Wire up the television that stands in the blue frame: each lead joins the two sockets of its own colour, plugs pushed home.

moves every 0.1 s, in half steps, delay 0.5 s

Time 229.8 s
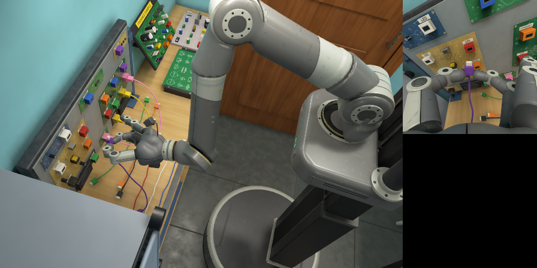C556 R454715381405522524531536588013t500480657i530608670m500516660r470596676e527605394

R475480520518516504500
R486490509
R495496504
hold
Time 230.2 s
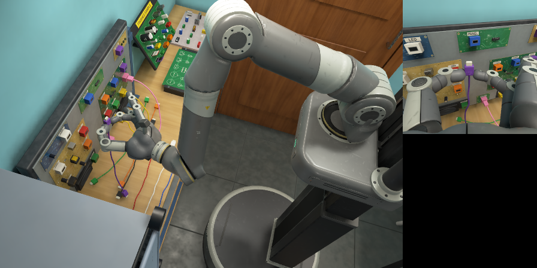C556 R451703392415503553553508585013t500480657i530608670m500516660r470596676e525607384

R500500500
hold
hold
hold
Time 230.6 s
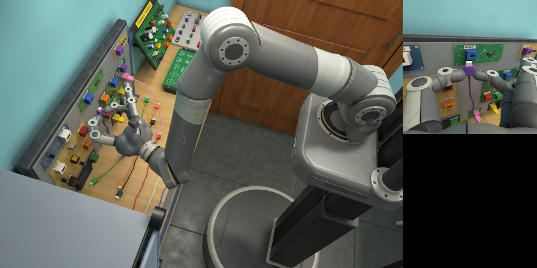C556 R447699395421495561561500579013t500480657i530608670m500516660r470596676e524610380

R500498500
hold
hold
hold
